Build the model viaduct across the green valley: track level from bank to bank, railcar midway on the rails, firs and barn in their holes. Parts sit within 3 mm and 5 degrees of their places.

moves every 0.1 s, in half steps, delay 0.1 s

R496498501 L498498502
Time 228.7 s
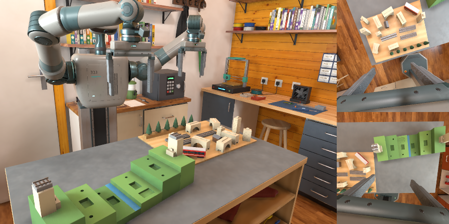C517 R471542448500600500412500453128e390489470 L534540562500600500412499453128e543482646

R496494501 L496494501
R496484501e504488501 L496482501e501484496
R498468502e504472501 L496468501e501468496
R498450502e504456501 L496450501e501452496
R498438502e506448503 L498438502e499442496
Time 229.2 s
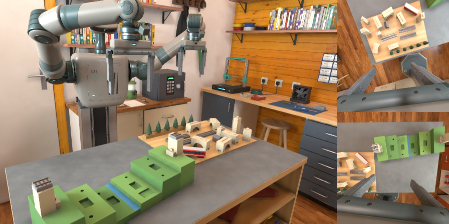C517 R471541449499600500412499453128e390487471 L534538562499600500412499453128e543480646

R496436501e506446503 L498434502e499440496
R496436499e506446503 L498436500e499440496
R496442499e504448501 L496442499e501444496
R496444501e504450499 L496444499e501444496
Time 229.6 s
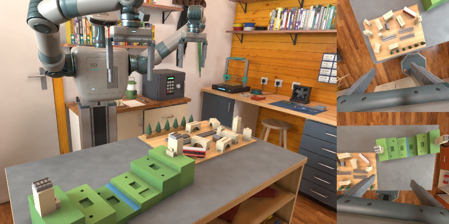C517 R471529449499600500412499453128e390478471 L534527562499600500412499453128e543470646

R498444502e504450499 L496444501e501444496
R496444501e504448499 L498444502e501444496
R496444501e504446501 L498442502e501444496
R496446501e502448500 L498446502e501446496
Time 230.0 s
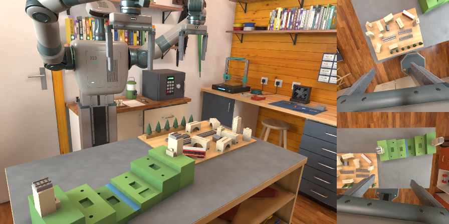C517 R471520448499600500412499453128e391469471 L534518562499600500412499453128e543461646

R498448502e502450498 L496448501e501446496
R498458502e501454496 L496458501e505450497
R496472501e501470496 L496472501e505464497
hold
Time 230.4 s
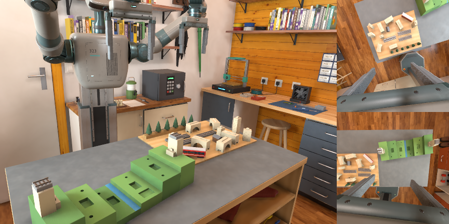C517 R471512449500600500412499453128e391460471 L534510562500600500412499453128e543452646

hold
hold
hold
B500500503
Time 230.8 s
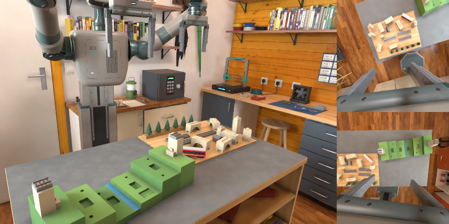C517 R471510448499600500412499453128e390458470 L534508562499600500412499453128e543450646

B502500512
R498498502 B503499524
B504498537
B505498548
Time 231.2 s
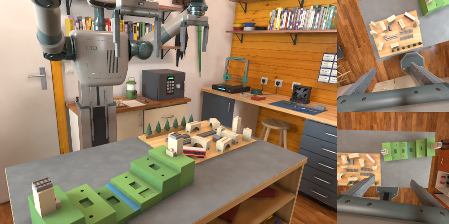C517 R479510451500600500414500449128e395457469 L536508568500600500414499448128e542450651

L495496503 B507499557
B508498565
B509498571
B510498576
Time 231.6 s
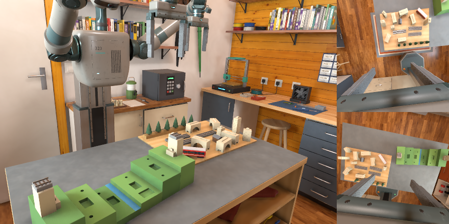C517 R505510464499600500425499434128e417457468 L540508589500600500425499434128e533450671

B512498580
B513497581
B511497577
B509498572
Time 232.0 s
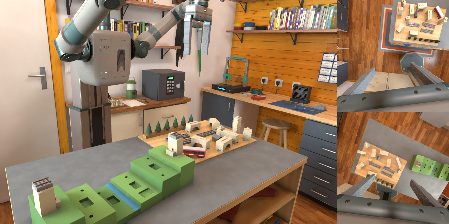C517 R534509490500600499442499419128e448458470 L540508620500600499442499419128e515448693

B508498567
B506499560
B505499552
B504500541
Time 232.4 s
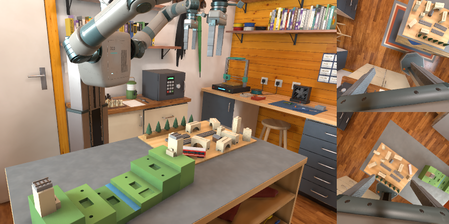C517 R554510513500600499458499409128e474458478 L535508642500600499459499409128e495448710

B503500530
B502500517
hold
hold
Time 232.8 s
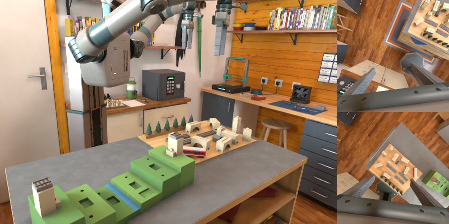C517 R561510524500600499465499406128e486458485 L532508650500600499466499406128e485447717

hold
hold
hold
hold
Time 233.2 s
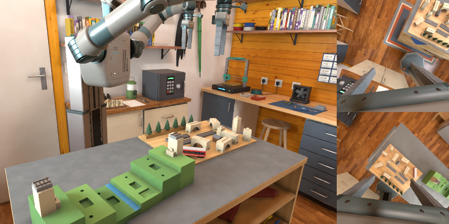C517 R561509524500600499465499406128e486458485 L532508651500600499466499406128e485448717

hold
hold
hold
hold
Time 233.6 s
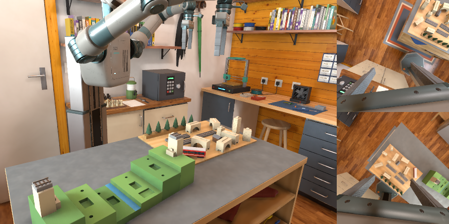C517 R561510524500600499465499406128e486458485 L532508650500600499466499406128e485448717

hold
R494494497500504500460
R487488494500508500460
R467484491500518500460
R449488491500528500460
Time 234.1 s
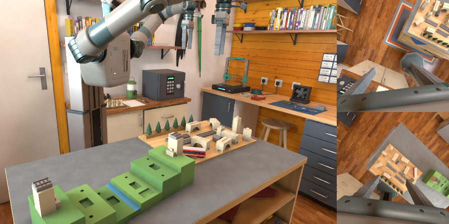C517 R560509524500600499463499407088e485458484 L532508651500600499466499406128e485448717

R431494491502538500460
R421500489502544500483
R415506488502548502500
R415512488502548502500e446466464
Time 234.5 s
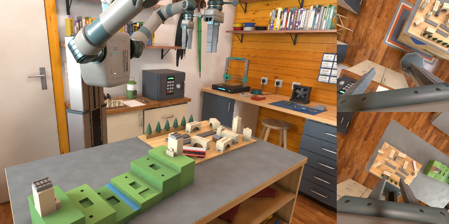C517 R550507523501600499446500416043e478453476 L532508650500600499466499406128e485448717

R415518488502548502500 L503502496
R415522488502548502500
R415530488502548502500
R415536488502548502500
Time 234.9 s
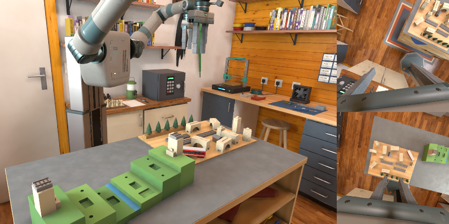C517 R537508522501600499427500431041e467449468 L532508650500600499466499406128e485448717

R415544488502548502500e449480473
R415552488502548502500e451480475
R415560488500548502500
R415570488500548500500
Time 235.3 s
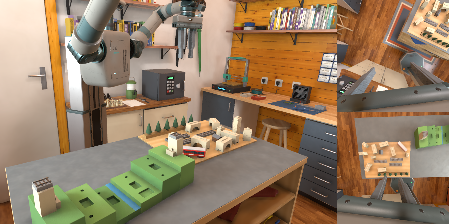C517 R520515520500600500409500458041e458447461 L532508650500600499466499406128e485448717

R415582488502548500500
R415592488502548500500e466498479
R419602489502546502500e478502485
R423610489502544502500e489504490
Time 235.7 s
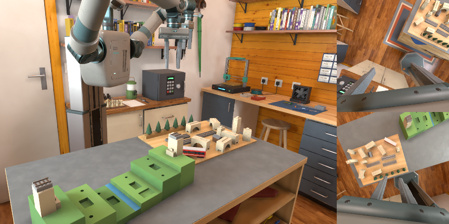C517 R506528519501600500401501484041e449447454 L532508650500600499466499406128e485448717

R429616490502540502500e503512492
R435622491500536502500e517516496
R443626492500532500500e530524500
R448630493500528500500e547548494
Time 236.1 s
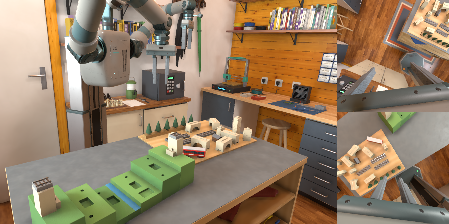C517 R493547518500600500400500509041e447450451 L532508650500600499466499406128e485448717

R456632494502524500500e558572488
R465634493502520500500e565600479
R473634494502514500500e567614481
R478630495502510500500e563626484
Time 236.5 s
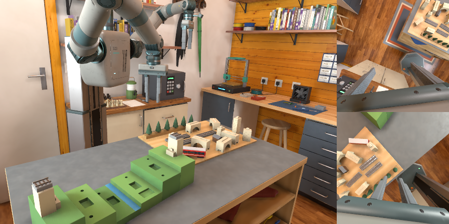C517 R485569517500600500403500524041e454462447 L532508650500600499466499406128e485448717

R486614496500508500500e553620485
R492594497
R496574497
R498556498
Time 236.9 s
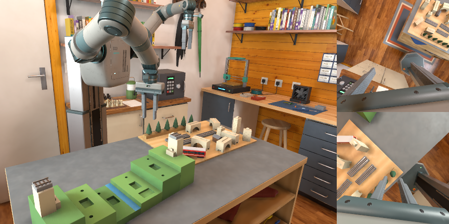C517 R482587517500600500404500529041e462482443 L532508650500600499466499406128e485448717

R501536496
hold
hold
hold
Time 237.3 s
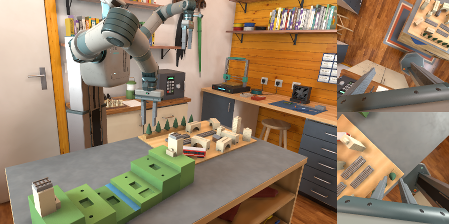C517 R482596517500600500404500529041e464489442 L532508650500600499466499406128e485448717

hold
hold
hold
R503504494
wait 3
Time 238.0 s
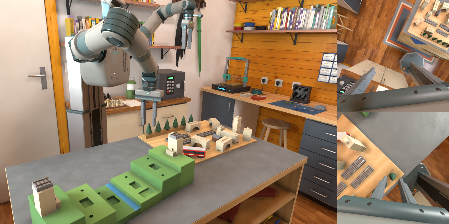C517 R482596516500600500404500529041e464489442 L532508650500600499466499406128e485448717

R503518494e510522499
R503532490502502498500e503546492
R503550490e505560491
R503556492
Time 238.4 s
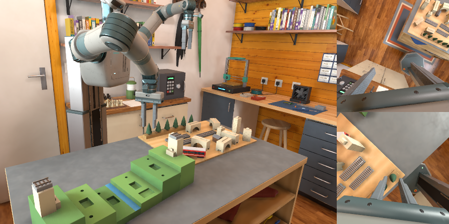C517 R482599516500600500404500530041e463493441 L532508651500600499466499406128e485448717

R503552496500500500500
R502542498
R502526498
hold
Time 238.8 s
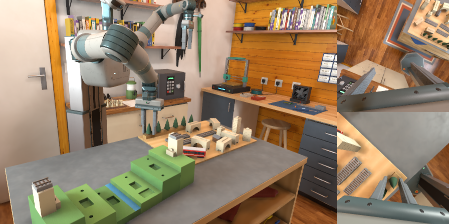C517 R482606515500600500405500530041e464501440 L532508650500600499466499406128e485448717

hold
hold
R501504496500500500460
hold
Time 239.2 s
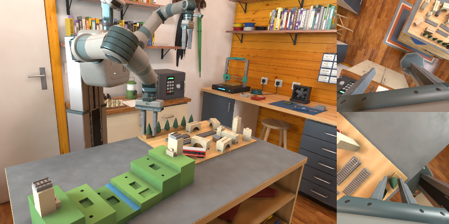C517 R483608515501600500405501530041e464502440 L532508650500600499466499406128e485448717

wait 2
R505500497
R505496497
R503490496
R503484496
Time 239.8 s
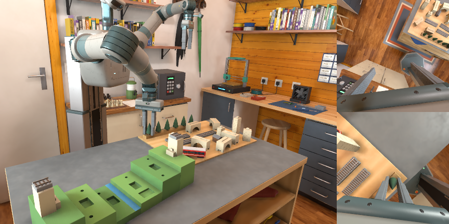C517 R482607515500600500405500530028e464502440 L532508650500600499466499406128e485448717

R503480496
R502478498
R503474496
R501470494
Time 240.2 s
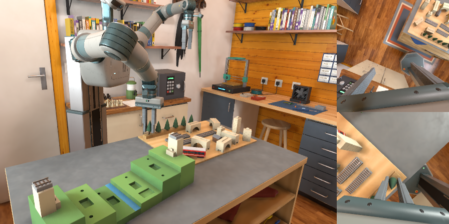C517 R482604515501600500405501530029e463500440 L532508650500600499466499406128e485448717

R499462478e485458494
R492452453502504500500
R489448420502508500500
R485452391500510500500e373488436
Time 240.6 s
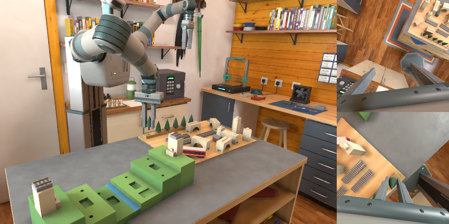C517 R482598513501600500405501530028e458494437 L532508651500600499466499406128e485448717

R481462370500512502500
R481474360500512502500
R479484358500512502500
R479492358498512500500e357534466
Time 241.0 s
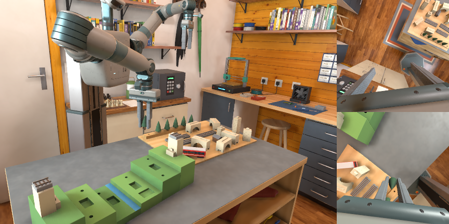C517 R479590493501600501407500536028e432494426 L532508650500600499466499406128e485448717

R479498358498514500500
R479502356498514500500
R480502354498514502500
R480502354498514502500
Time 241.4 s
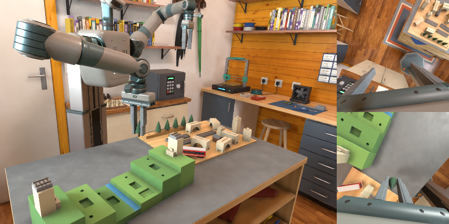C517 R475589467501600501410500544028e407500421 L532508650500600499466499406128e485448717

R480502354498512502500
R480504354498512500500
R480504354498512500500
R479504356498514500500
